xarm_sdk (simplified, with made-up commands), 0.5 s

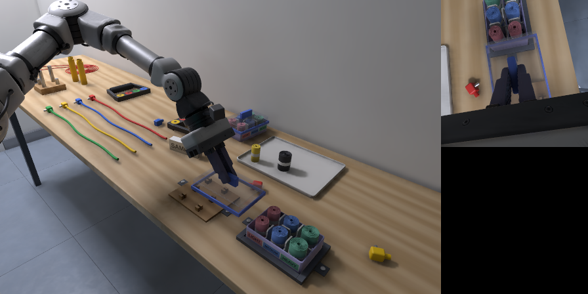R 535 -377 109, -11 -60 -79, -98 18 0, 11. Base. Camera 67 -637 499, 74 44 -51, 52 -85 1
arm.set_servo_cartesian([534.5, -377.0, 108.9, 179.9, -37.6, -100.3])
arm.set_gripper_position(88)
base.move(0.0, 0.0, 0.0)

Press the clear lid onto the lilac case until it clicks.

arm.set_servo_cartesian([520.8, -496.1, 106.4, 180.1, -37.8, -101.6])
arm.set_gripper_position(2)
base.move(-0.2, 0.0, 0.0)
